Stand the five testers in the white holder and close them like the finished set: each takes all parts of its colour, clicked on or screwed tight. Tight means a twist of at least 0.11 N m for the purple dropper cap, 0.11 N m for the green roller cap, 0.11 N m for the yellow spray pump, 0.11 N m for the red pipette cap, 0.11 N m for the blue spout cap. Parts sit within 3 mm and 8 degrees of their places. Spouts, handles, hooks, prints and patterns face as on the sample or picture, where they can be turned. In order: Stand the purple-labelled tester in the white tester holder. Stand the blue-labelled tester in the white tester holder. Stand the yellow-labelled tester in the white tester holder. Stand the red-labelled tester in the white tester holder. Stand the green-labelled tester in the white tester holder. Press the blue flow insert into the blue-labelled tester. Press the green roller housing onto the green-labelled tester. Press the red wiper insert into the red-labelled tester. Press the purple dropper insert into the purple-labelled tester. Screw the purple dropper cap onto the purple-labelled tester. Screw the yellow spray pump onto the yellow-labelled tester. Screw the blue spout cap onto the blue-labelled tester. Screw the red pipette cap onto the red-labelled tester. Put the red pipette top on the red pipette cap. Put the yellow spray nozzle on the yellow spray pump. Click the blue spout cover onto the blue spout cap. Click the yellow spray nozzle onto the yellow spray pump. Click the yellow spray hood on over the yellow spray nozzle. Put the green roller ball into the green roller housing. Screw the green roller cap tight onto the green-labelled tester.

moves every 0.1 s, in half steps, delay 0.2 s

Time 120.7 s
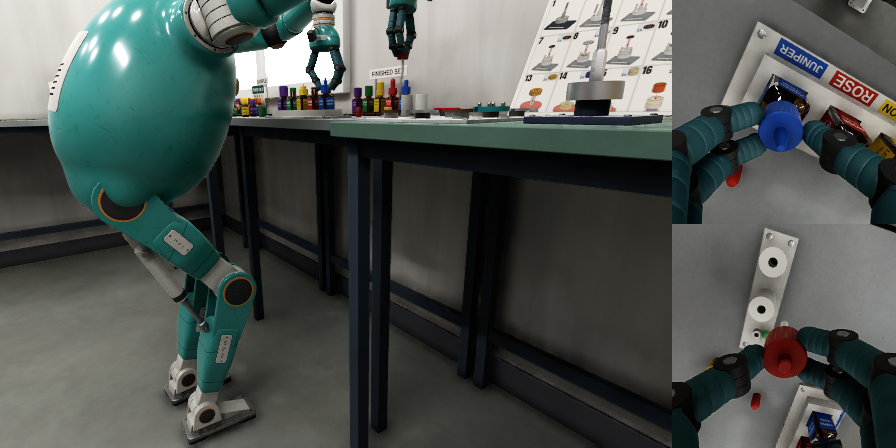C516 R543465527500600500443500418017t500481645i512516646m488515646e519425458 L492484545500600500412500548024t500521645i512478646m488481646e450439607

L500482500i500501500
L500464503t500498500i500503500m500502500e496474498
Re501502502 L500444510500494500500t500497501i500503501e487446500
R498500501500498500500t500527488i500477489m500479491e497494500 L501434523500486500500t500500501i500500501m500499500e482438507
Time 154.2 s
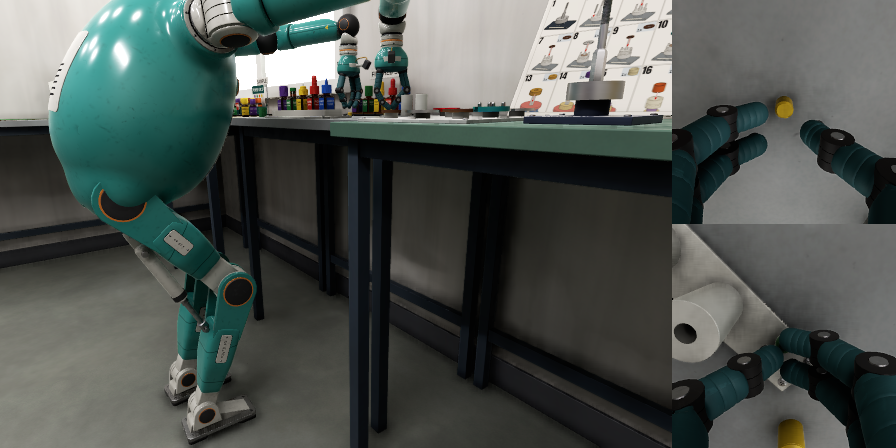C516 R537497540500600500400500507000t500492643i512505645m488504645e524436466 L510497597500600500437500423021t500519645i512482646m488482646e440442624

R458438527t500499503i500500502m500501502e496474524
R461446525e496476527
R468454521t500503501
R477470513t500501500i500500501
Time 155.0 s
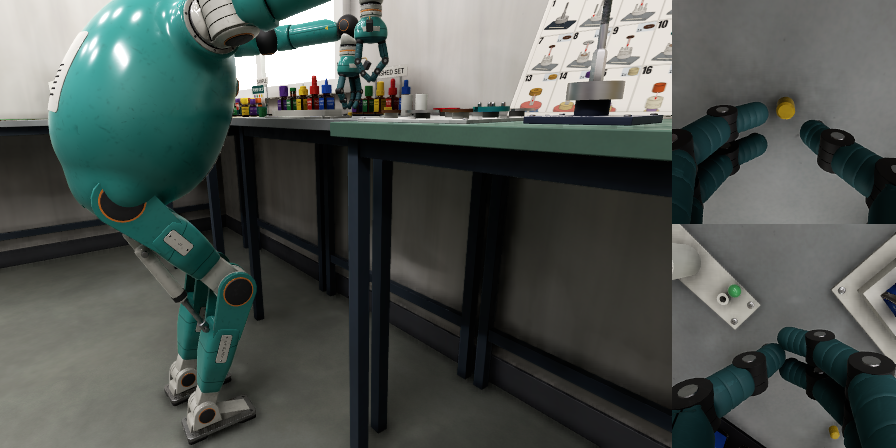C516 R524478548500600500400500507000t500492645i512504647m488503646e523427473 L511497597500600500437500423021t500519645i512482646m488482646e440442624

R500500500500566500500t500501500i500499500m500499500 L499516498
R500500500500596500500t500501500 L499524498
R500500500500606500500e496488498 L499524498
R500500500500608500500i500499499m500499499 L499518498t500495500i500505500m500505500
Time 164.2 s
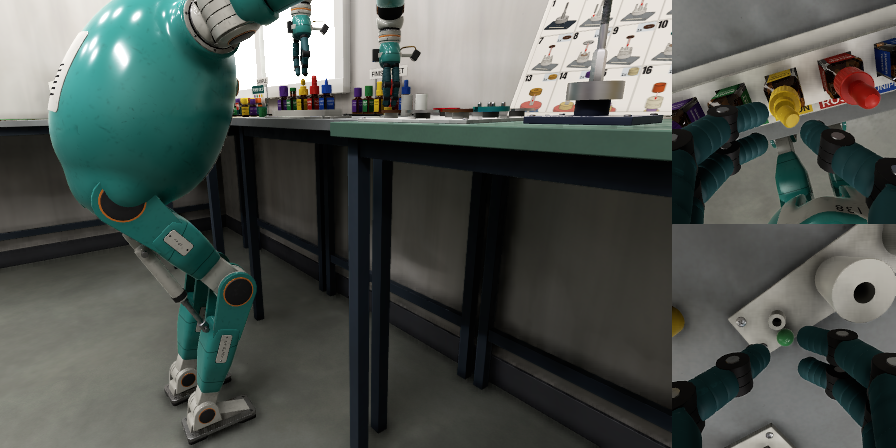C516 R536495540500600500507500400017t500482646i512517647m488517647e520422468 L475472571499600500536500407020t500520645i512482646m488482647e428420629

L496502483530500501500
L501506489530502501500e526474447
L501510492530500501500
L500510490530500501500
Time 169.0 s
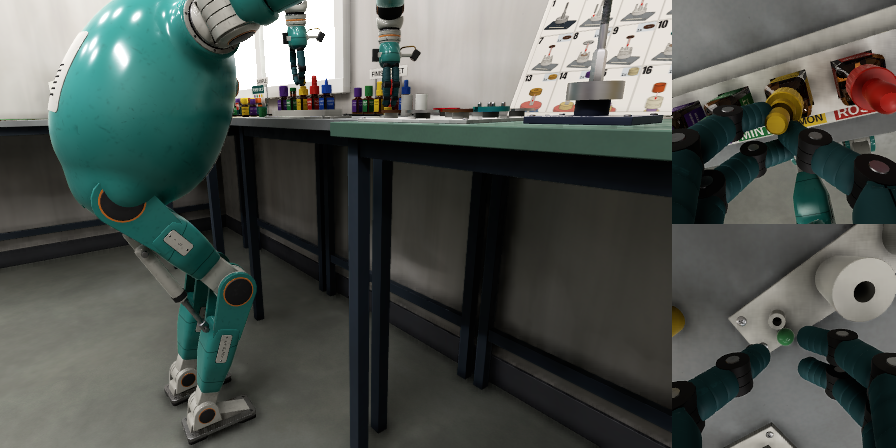C516 R536495540500600500507500400017t500482646i512517647m488517647e520422468 L473479569503599517523516404000t500505643i512485647m488501643e432416622

L498506504500538500500
L498508504500538500500
L498508504501540502500
L500506503500534503500
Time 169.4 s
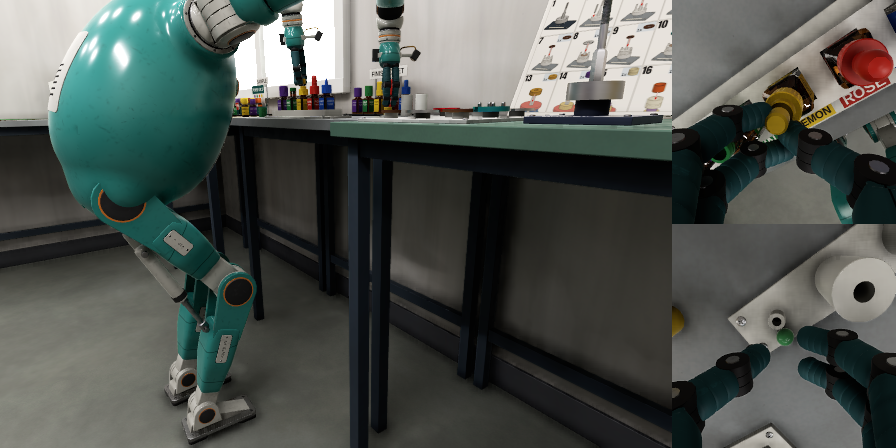C516 R536495540500600500507500400017t500482646i512517647m488517647e520422468 L473480569508599515495515401000t500505643i512485647m488501643e430418625

L501506502498506501500
L502508499500478500500t500480489e504492492
L502508496501466502500
L503506495501462502500
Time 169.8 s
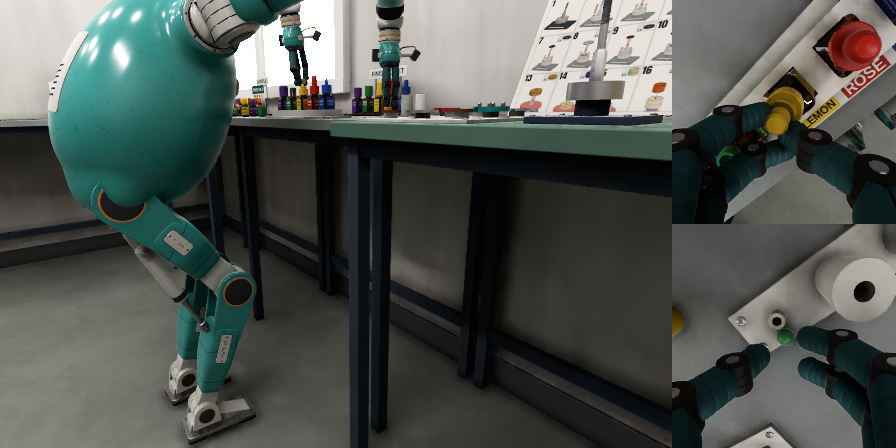C516 R536495540500600500507500400017t500482646i512517647m488517647e520422468 L473480570510599514482515403000t500505643i512485647m488501643e429420627

L505506496500460500500
L506506498500460500500
L504506499498460501500i500528485
L504506499500460500500
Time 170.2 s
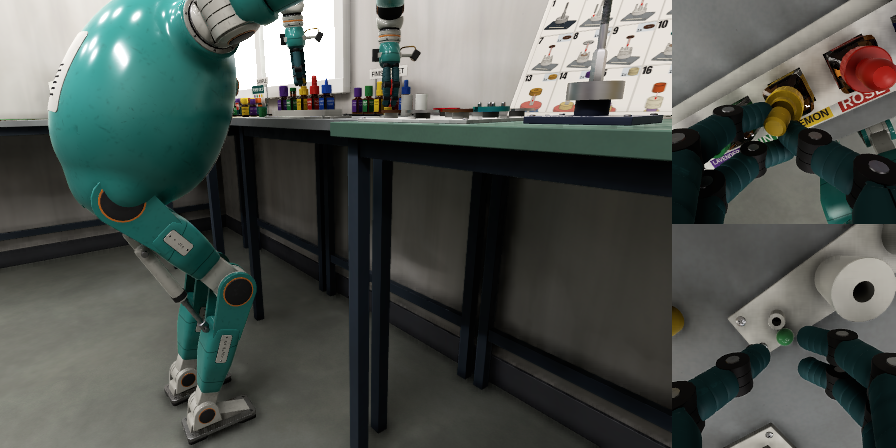C516 R536495540500600500507500400017t500482646i512517647m488517647e520422468 L473480569506599516510516402000t500505643i512485647m488501643e431417624

L504506499501462502500
L505504496500464500500t500480486i500512495m500515492
L503502495500476500500
hold
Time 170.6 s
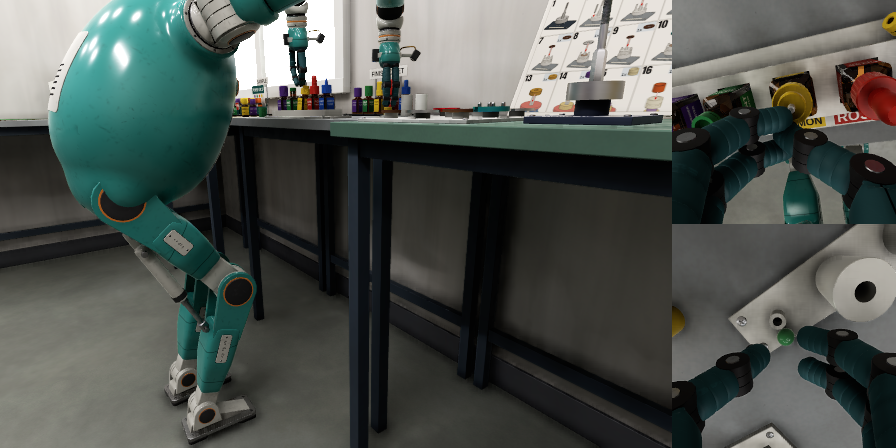C516 R536495541500600500507500400017t500482646i512517647m488517647e520422468 L473480569500598517538516409000t500502643i512497641m488500643e432417622

Lt500480487
Li500513494
hold
hold
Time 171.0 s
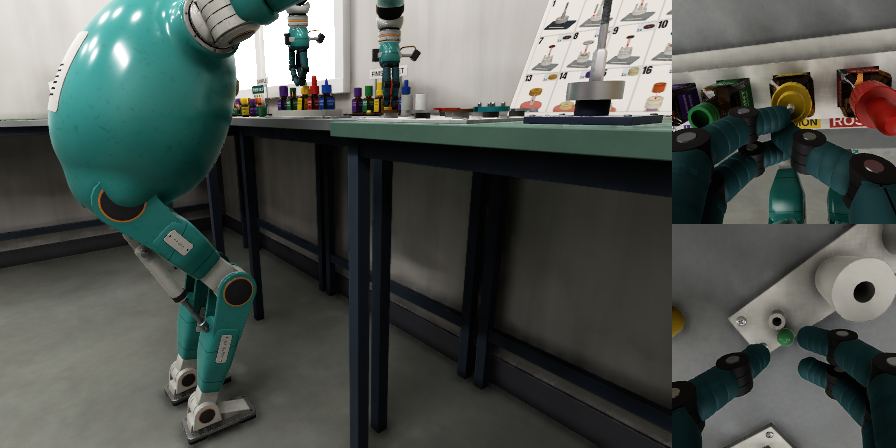C516 R536495540500600500507500400017t500482646i512517647m488517647e520422468 L473480568499598517544516412000t500500642i512496642m488500643e433416621

hold
hold
Lt500483489i500511495m500514493
Lt500489493i500506498m500509496
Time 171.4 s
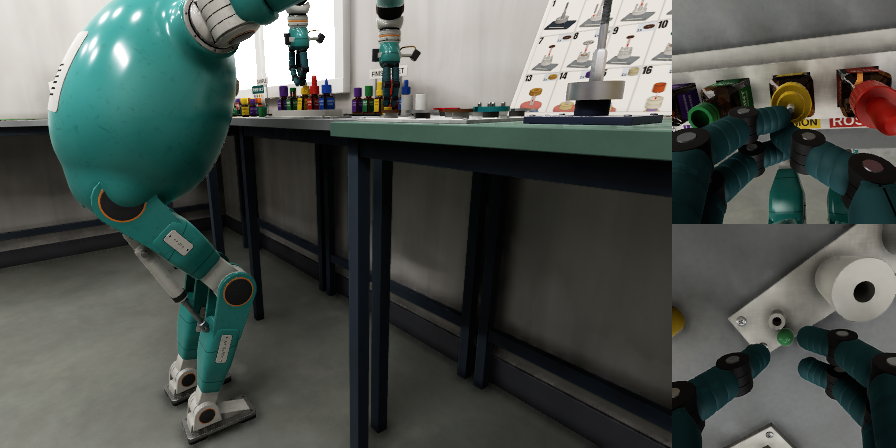C516 R536495540500600500507500400017t500482646i512517647m488517647e520422468 L473480568499598517544516412000t500500642i512496642m488500643e433416621

Lt500495497i500502501m500504499
Lt500501500i500497503m500499501
L500500500t500505501i500493503m500495502
L497496503497500500500t500505501i500493503
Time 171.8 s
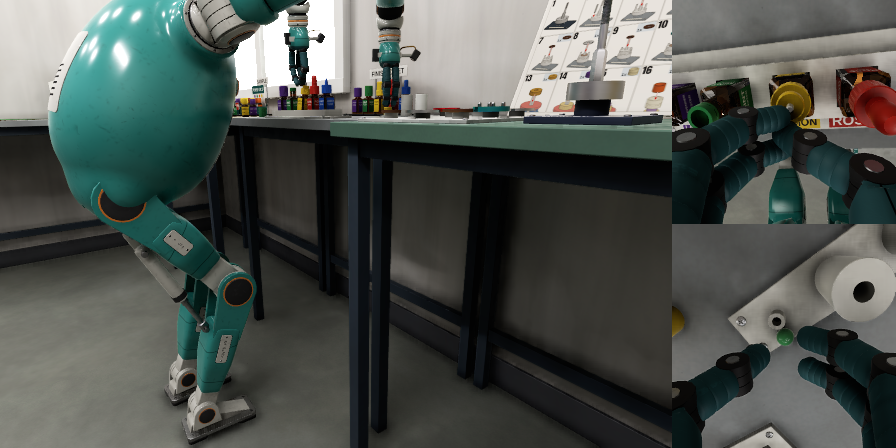C516 R536495540500600500507500400017t500482646i512517647m488517647e520422468 L474480568499598517544516412000t500502643i512496643m488499644e433416621

L495486504487500500500t500505501m500494502e480496519
L497478505474500500500t500508501i500496501m500492502
L496470508476500499500t500514501i500491501m500485501
L497470515483500498500t500513501
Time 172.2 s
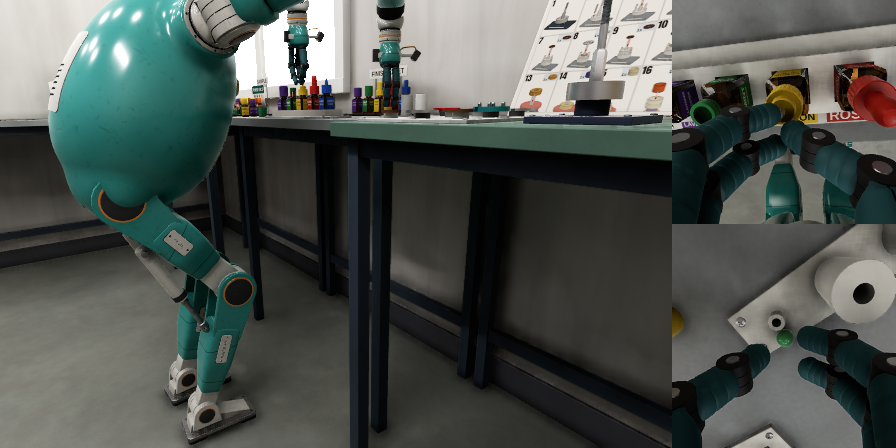C516 R536495540500600500507500400017t500482646i512517647m488517647e520422468 L473478569499599511544510411000t500507644i512489646m488494646e431416623

L495482541490500500500t500509501
L491498570
L486510592t500501500i500499500m500499500
L485516604
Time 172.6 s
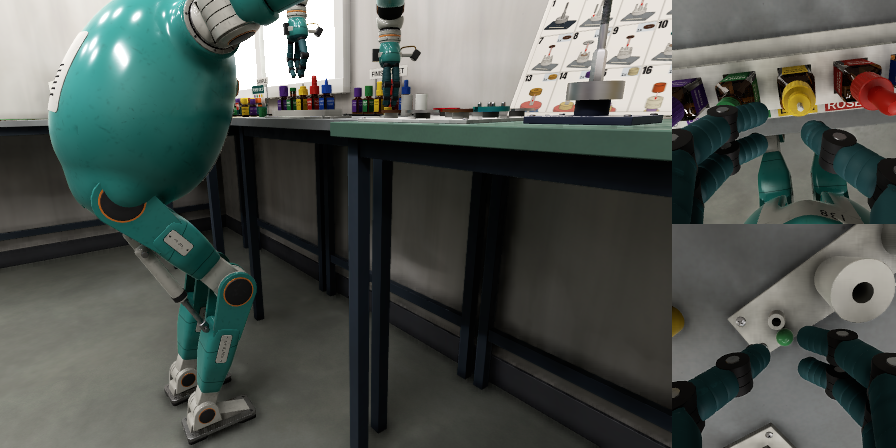C516 R536495540500600500507500400017t500482646i512517647m488517647e520422468 L472473575500600499544499410022t500520645i512481647m488481647e424417631

L484520606t500499500e433518545
L484522606i500501500m500501500
L484524606
L484524606
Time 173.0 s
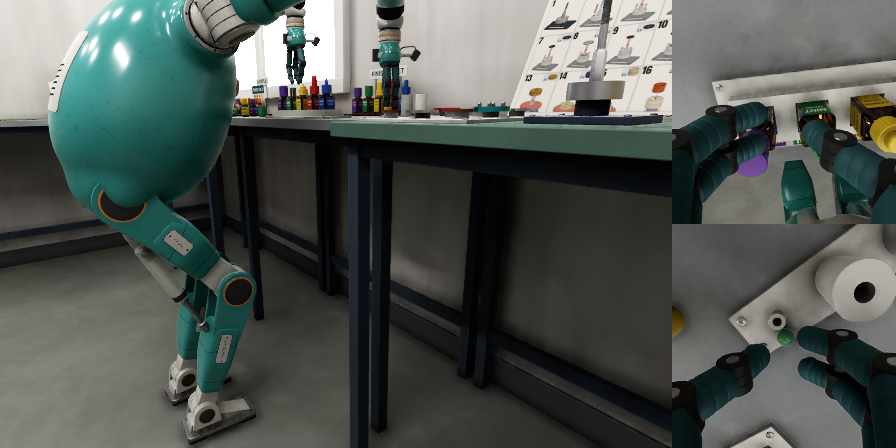C516 R536495540500600500507500400017t500482646i512517647m488517647e520422468 L469477597500600499544499410023t500520645i512481647m488481647e410422641

L484524606
L484526606
L484526606e452512514
L486526605
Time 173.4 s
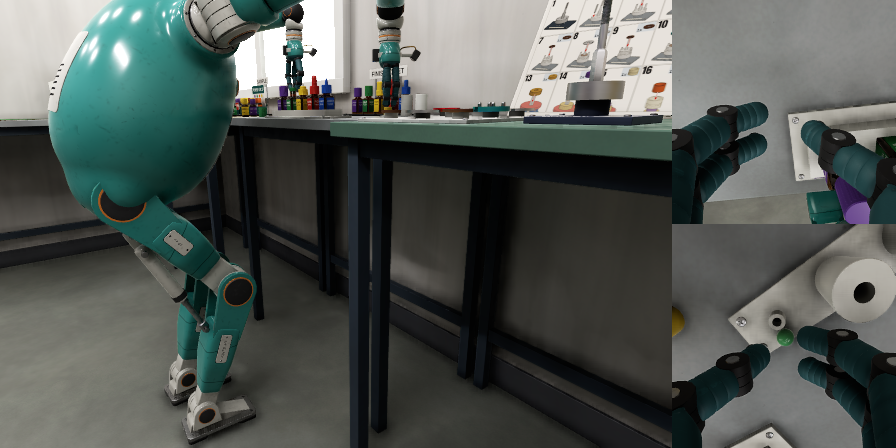C516 R536495540500600500507500400017t500482646i512517647m488517647e520422468 L465482621500600499544499410021t500520645i512482647m488481647e397428648

L486526605
L483526605
L485526601
L485526595
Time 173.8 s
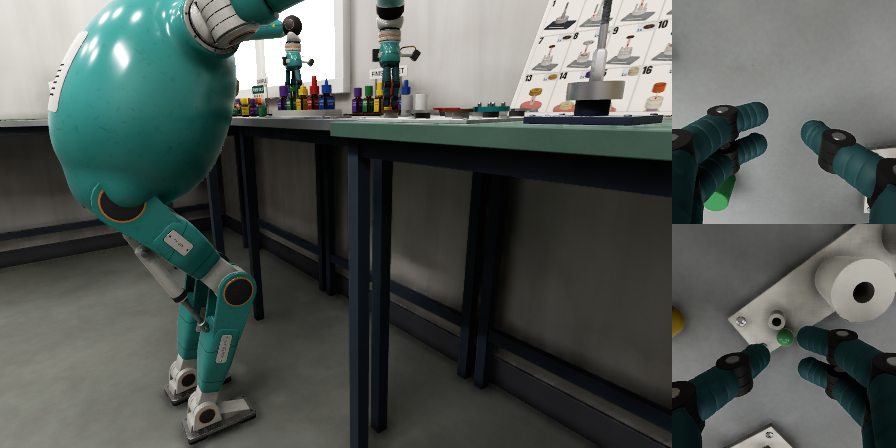C516 R536495540500600500507500400017t500482646i512517647m488517647e520422468 L462488644500600499544499410021t500520645i512482647m488481647e388431651

L488522583
L491516567
L494512549
L495510535
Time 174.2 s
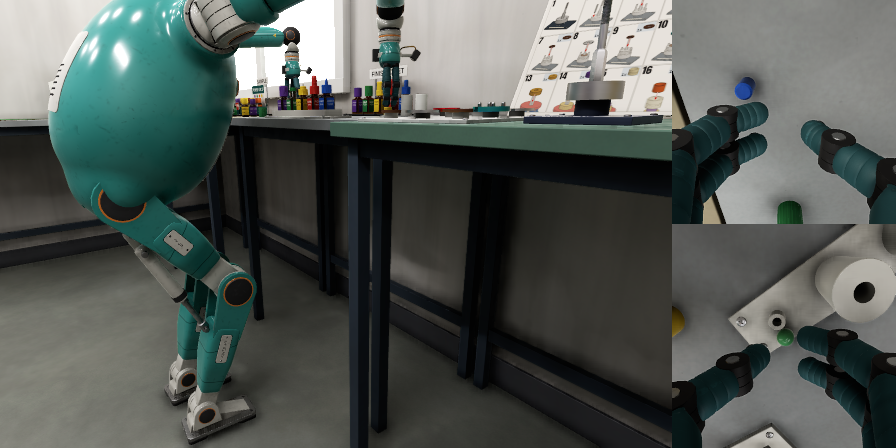C516 R536495540500600500507500400017t500482646i512517647m488517647e520422468 L459493664500600499544499410021t500520645i512482647m488481647e384435652

L498506520
hold
hold
hold
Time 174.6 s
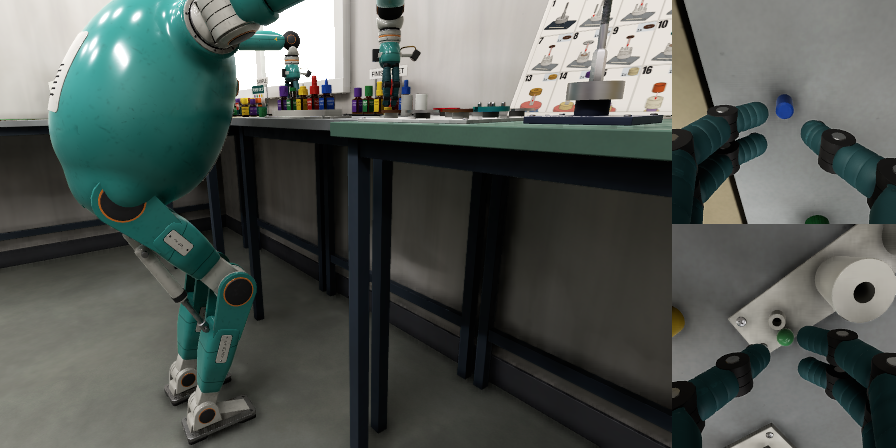C516 R536495540500600500507500400017t500482646i512517647m488517647e520422468 L458495671500600499544499410021t500520645i512482647m488481647e385437653

R500512500
R500524500
R499528498e501502504
R498522501t500504500i500495500m500496500
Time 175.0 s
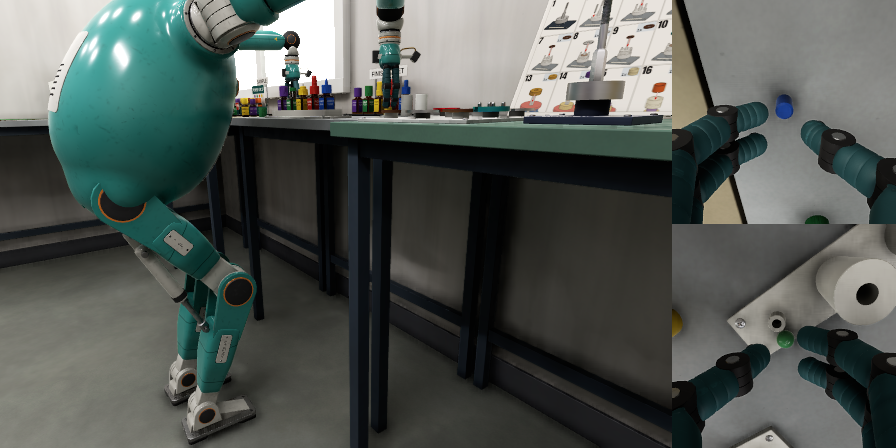C516 R536497540500600500507500400017t500482646i512517647m488517647e520422468 L458495671500600499544499410021t500520645i512482647m488481647e385437653

R498514501t500505500m500495500
R500508500t500505500i500495500m500495500
Rt500505500i500494500m500495500
Rt500505500i500495500m500495500
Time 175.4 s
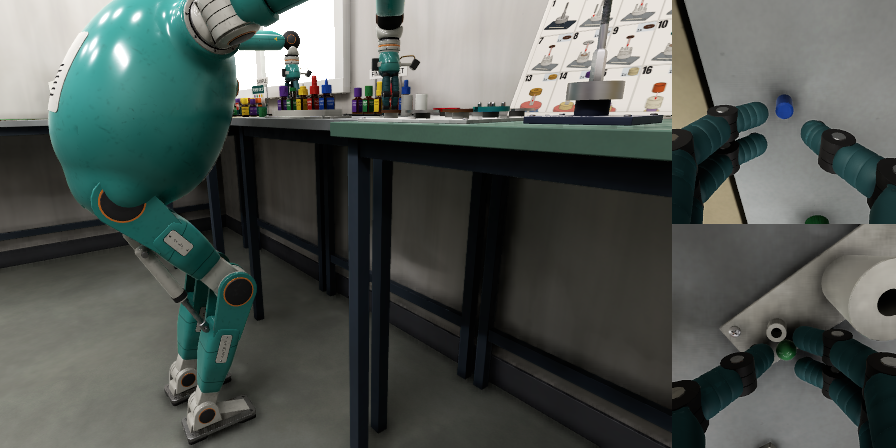C516 R536501540500600500507500400010t500486646i512513647m488513647e521423469 L458495671500600499544500410021t500520645i512482647m488481647e385437653

Rt500501500i500499500m500495500
Rt500499500m500497500
Rt500504498i500496498m500498498
Rt500508497i500494498m500496498
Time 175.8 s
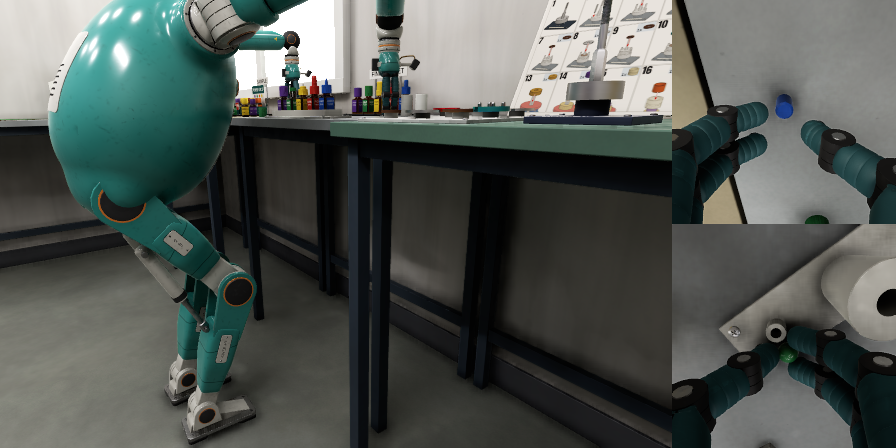C516 R536501540500600500507500400004t500488646i512510647m488510647e521423469 L458495671500600499544500410021t500520645i512482647m488481647e385437653

R500500500t500510496i500492497m500494497 L500502500
R494488502500494500500t500508497i500494498m500495498 L500512500e499494498
R486474509500488500500i500494498 L500524500e497500500
R468464521500480500500t500502499i500497499m500498499 L500526500
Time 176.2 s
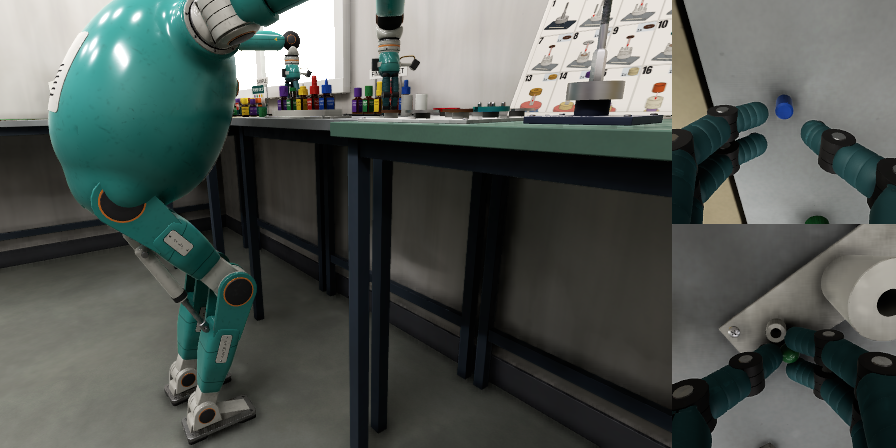C516 R536501540500600500507500400000t500491645i512508646m488508646e521423469 L458495671500600499544500410021t500520645i512482647m488481647e385437653

R448456535500474500500m500499500 L498526501t500497500i500504500m500504500
R430454545500472500500t500501500m500499500 L500516500t500496500i500505500m500505500
R420454551500472500500t500502499i500498499m500498499 L500508500i500505500m500505500
R417458550500474500500t500503499i500497499m500497499 Lt500496500i500505500m500505500
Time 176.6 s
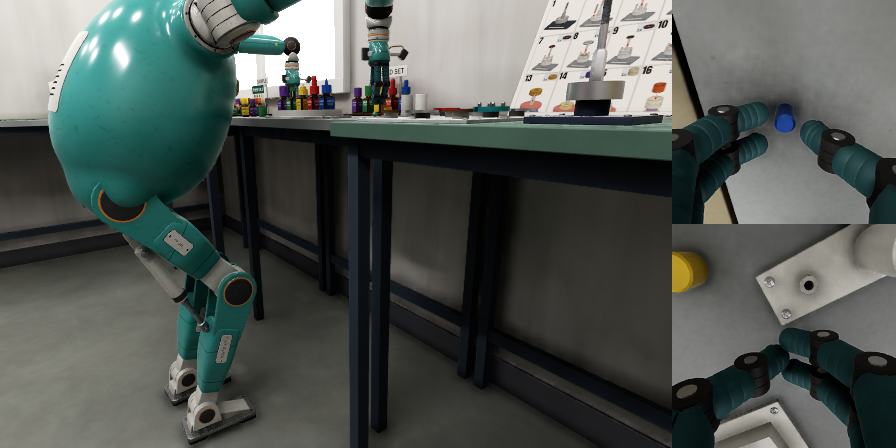C516 R527492546500600500523500403000t500495643i512505645m488506645e520420471 L458501671500600499544500410019t500519645i512483647m488483647e385438653

R417458553500474500500t500504499i500496499e485470554 Lt500496500i500505500m500505500
R415460555500472500500t500504499m500497499e482468559 Lt500496500i500505500m500505500
R415462555500472500500m500497499e480474561 Lt500501500i500501500m500505500
R414466553500474503500t500499501i500500501m500500501e479478562 Lm500505500
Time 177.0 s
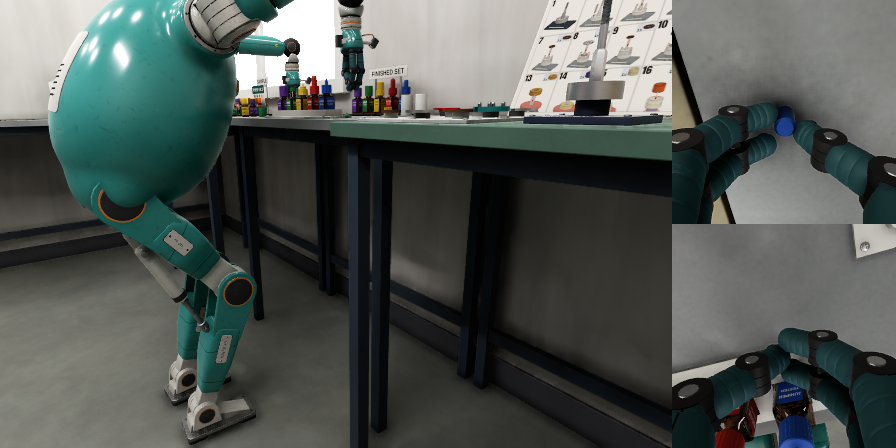C516 R509483557500600500543500410000t500496643i512504645m488505645e517414482 L458501671500600499544500410009t500514645i512488647m488489647e385438653

R414470553500474503500i500500501e475480564 L499498498503502500500m500505500
R414472556500472500500i500499500e469480570 L502484493513506497500t500494498i500505498m500502498
R441482538500480500500t500501500m500499500 L501482492515506496500t500489497i500509497m500505497
R476492515t500504498i500496498m500496498 L501488494t500486495i500512496m500507496
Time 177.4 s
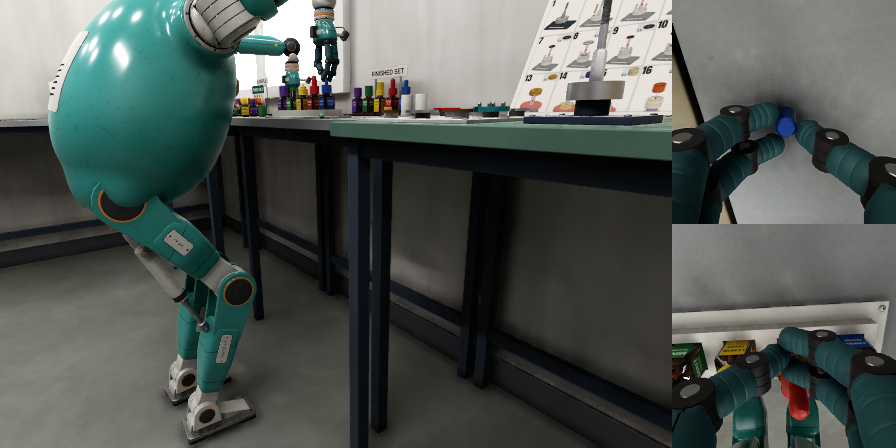C516 R490476569500600500561500420000t500495644i512505647m488505646e512409496 L458501671500600502543501410007t500516645i512488647m488494647e384438653

Rt500507497i500494497m500494497 Li500512495
Rt500501500i500499500m500499500 Lt500491496i500514494
Ri500499500 Lt500496498i500512495m500499500
Lt500499500i500510497m500497502
